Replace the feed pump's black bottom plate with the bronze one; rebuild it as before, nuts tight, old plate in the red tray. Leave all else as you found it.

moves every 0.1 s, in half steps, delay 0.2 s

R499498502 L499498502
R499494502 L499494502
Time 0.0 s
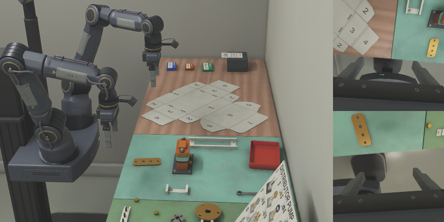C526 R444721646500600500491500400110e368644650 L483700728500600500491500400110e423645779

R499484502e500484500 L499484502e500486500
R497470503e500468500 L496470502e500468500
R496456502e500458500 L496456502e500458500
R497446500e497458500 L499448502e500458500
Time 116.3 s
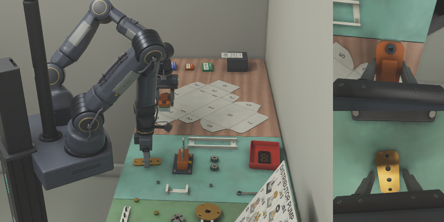C526 R474760666499600500501500400049e481631633 L492729728500600500401500510048e430634760

R497498500500500500490
R498498499501500498490
hold
hold
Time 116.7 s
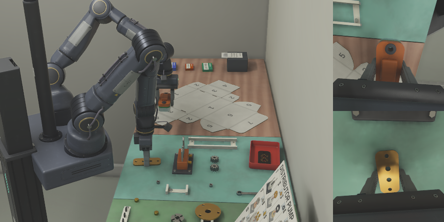C526 R474760666499600500501500400048e481631633 L492729728500600500401500510048e430634760

hold
hold
R497500500500500500500
hold
hold
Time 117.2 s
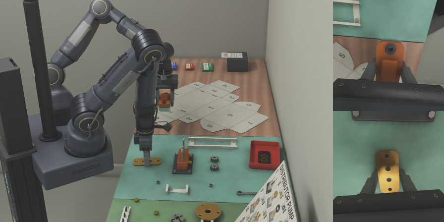C526 R474760666500600500501500400048e481631633 L492729728500600500401500510048e430634760

R500482500
R500462500498498499500
R503438500500490500500
R511420499500478500500
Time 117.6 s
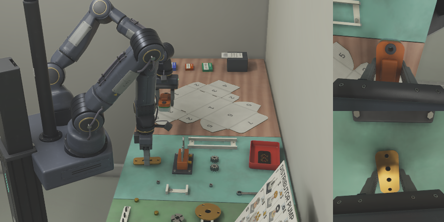C526 R474756666500600500501500400048e477628631 L492729728500600500401500510048e430634760

R528412494500460500500e418466439
R543416491500440500500
R563428489500424500500
R576440489500414500500
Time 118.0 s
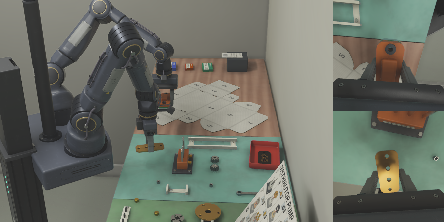C526 R480739665500600500529500404048e460620619 L492729728500600500401500510048e430634760

R585456487500408500500
R592470484500406500500
R584494485500410500500
R570514487500416497500e555540480
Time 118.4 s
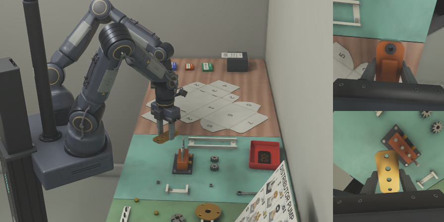C526 R498729663499600500581501441048e460621616 L492729728500600500401500510048e430634760

R542520493500434497500
R515514497501456498500
R500506500500476500500
R497502500498490499500
